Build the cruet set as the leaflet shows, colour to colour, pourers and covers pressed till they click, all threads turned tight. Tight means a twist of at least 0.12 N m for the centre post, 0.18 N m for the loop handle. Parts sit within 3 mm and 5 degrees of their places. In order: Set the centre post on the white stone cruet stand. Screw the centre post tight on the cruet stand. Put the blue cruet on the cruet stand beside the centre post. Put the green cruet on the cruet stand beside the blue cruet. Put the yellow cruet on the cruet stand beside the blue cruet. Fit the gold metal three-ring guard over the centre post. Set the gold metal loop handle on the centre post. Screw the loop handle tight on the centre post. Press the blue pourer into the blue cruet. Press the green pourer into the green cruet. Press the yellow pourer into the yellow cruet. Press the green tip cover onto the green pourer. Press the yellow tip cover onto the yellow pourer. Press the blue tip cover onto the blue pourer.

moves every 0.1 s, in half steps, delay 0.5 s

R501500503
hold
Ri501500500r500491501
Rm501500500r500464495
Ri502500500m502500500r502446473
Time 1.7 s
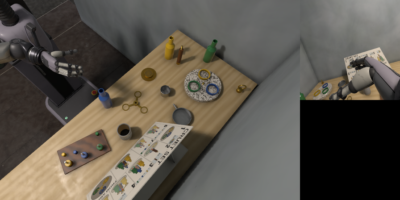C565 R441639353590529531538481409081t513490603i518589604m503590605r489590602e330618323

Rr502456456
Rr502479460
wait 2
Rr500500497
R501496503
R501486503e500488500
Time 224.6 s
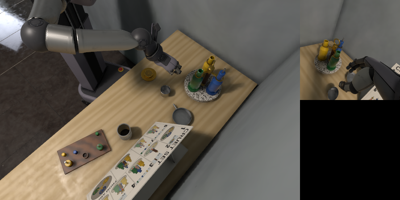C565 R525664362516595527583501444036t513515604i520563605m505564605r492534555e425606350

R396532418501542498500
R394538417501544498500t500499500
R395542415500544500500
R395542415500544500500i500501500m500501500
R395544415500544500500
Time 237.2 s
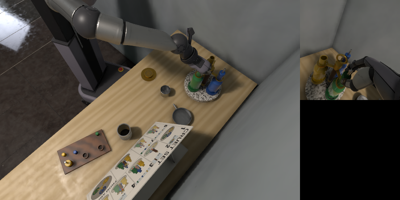C565 R559671366520594528583499445018t512523604i520554605m506555605r492536547e458607364

R495494502
hold
hold
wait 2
R499504504
R499508504t501514496i499494498m499493497
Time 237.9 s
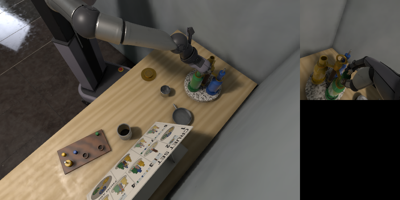C565 R558671366520594528583499445019t512523604i520553605m506555605r492536547e458606364

R499510504t500505499i499498499m500498499
Rt500499500i500501500m500501500
Rt500498500i500502500m500502500
Rt500497500i500503500m500503500
Rt500496500i500504500m500504500
Rt500494500i500507500m500506500r500499504
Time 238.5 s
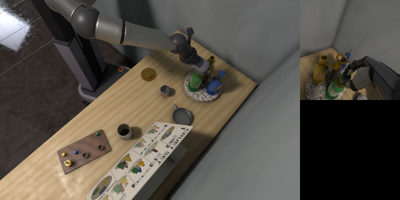C565 R558672366520594528583499445019t512523604i520554605m505555605r492536547e458607364

Rt500496500
Rr500499504
Rr500499504
Rr500499504
Rt501500500
Rr500500502
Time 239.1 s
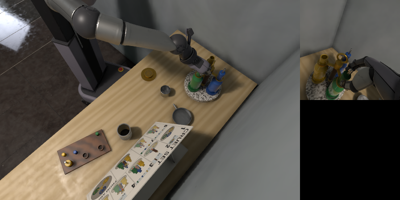C565 R558672366520594528583498445032t512517605i520560606m506561605r492535549e458607364

hold
hold
R496482499
R492468493
R488448487
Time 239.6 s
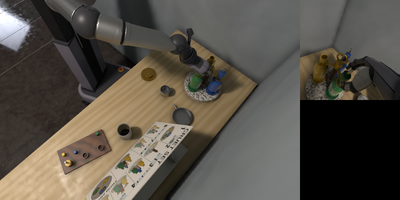C565 R558672366520594528583499445035t513516605i520563606m506563605r492534555e458607364

R481442482
R469446469500506500500
R451460454500512500500
R429478433499520502500
R411494419499526502500
R400508409497530503500
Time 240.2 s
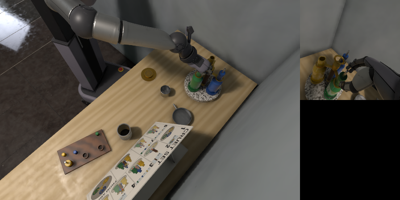C565 R557666364520594527583498444035t513516605i520563606m506563605r492534555e456605362

R395514405497532501500t500499500i499501500
R395520405497532501500
R393522404499532502500m500501500e405526468
R392526406499532504500e410536472
R392526406499532504500e408540478
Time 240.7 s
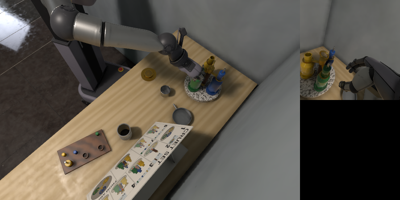C565 R543662350523594524575499434035t513516605i520563606m506563605r492534555e442602356

R391528409499532504500e410546483
R388528411499534504500i500501500
R387528414499534504500
R384528417499534504500t500499500m500501500
R382528421499532504500
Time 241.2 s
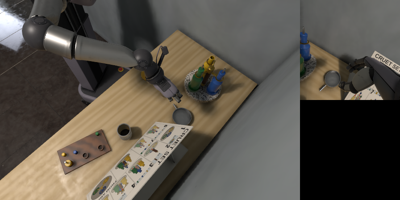C565 R522667330527595517559498419036t513515605i520564606m506564605r492534555e424606350

R379528424499532504500
R377528430499532502500
R376528432499534502500t500499500i500501500
R372530437501534503500
R371530438500534504500m500501500
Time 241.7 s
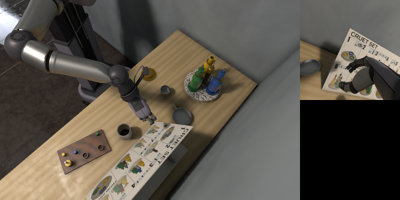C565 R499672313528595511539499408038t513514605i520564605m506565605r492534555e405618349

R367530443500534504500
R367528445499534504500
R365528449499534504500
R364528453500534504500t500499500i500501500
R366530453500532504500
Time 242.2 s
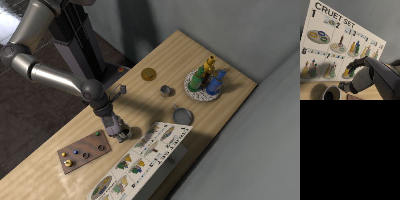C565 R474678299528596505517500401039t512513605i520565605m506565605r492534555e390636355

R366532453500534504500
R368536454500532504500
R370540453500532504500m500501500
R383544458499530502500
R403546463499528502500
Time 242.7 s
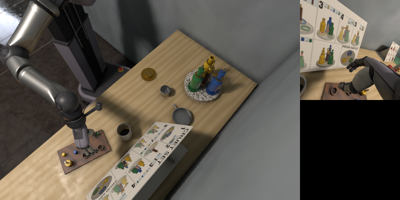C565 R447684288527596498494500400040t512513605i520566605m506566605r492534555e380645363

R431544474499520502500
R458540482
R480528490
hold
hold
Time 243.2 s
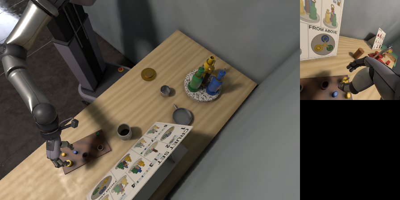C565 R423692279524597494473500404041t512513605i520566605m506567605r492534555e375648367

hold
hold
hold
hold
R504498501
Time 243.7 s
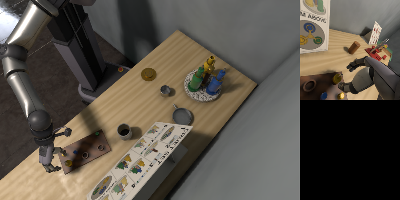C565 R417698276523597492469500405041t512513605i520566605m506567605r492534555e375648367

R506498502
hold
R504500501
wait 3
R504512501e509510499
R506528500t500501500m500499500
R509540499t500506499i500497499m499497499
R510544497t500503500i500497500m500496500
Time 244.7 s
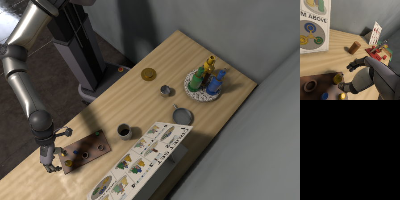C565 R418698276523597492469500405041t512513605i520566605m506567605r492534555e376648367

R511542498t500503500i500498500m500498500
R509536499t501509499i500496500m500496499r500500498
R506524500t500502500i500499500m500499500r500499500
R504512501t501508498i500495499m500495499r500500499
Rt500496501i501500500m500500501r500500501
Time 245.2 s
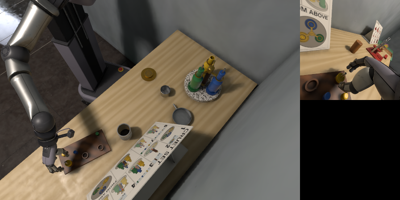C565 R419703276523597492469500405036t512516604i520564605m505564605r492534555e378650367

R501500503t500501500i500497500m500497500
Rt499501501i500497501m500496501
hold
Rt500503500i500495500m500495500
Ri500494500m500499500
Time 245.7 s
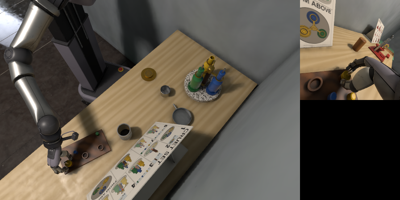C565 R420708275523597492469500405026t513522603i520560605m505560605r492534555e379651366

Rt500499500i500494500
Rt500504499i500498499m500497499
Rt501512497i499496498m500494498r500500498
hold
Rt501513497i499495499m500494498r500500497
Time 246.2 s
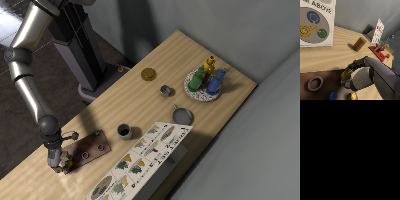C565 R420708275523597492469500405022t513522605i520556606m505556606r492534555e379651366

Rt501513497
Ri499494498r500500498
Rm499493497r500500498
Rt501513496r500500498
Rt501514496r500500498
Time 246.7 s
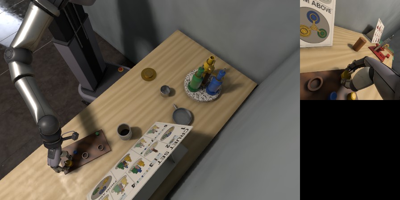C565 R420708275523597492469500405020t513523604i520555605m506555605r492534553e379651366

Rr500500498
Rr500501498
R501496503t501515495i499493498
R501488503m500493497r500501499
R501478503m500492497r500501499
